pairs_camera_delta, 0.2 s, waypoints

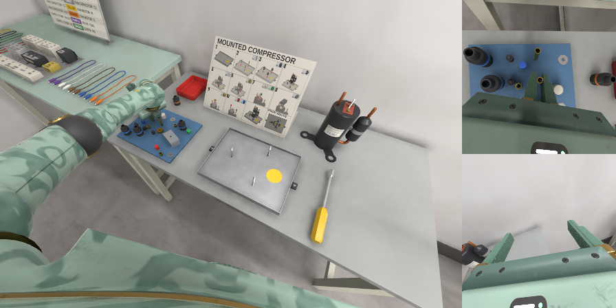R 638 67 335, 59 -46 66, 78 55 -31, 110. L -351 -167 798, -38 17 91, 69 -60 41, 9. Base. Head 14 55. Camera 604, 0 -57 -82

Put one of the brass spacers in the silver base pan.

R: position x=+0 y=-1 z=+0 rotation rx=+0.1 ry=+0.2 rz=-0.3 | L: position x=+0 y=-18 z=-26 rotation rx=-0.3 ry=-0.1 rz=-0.3 grip=-9 | base forward=+0 left=+0 turn_left=+0.1
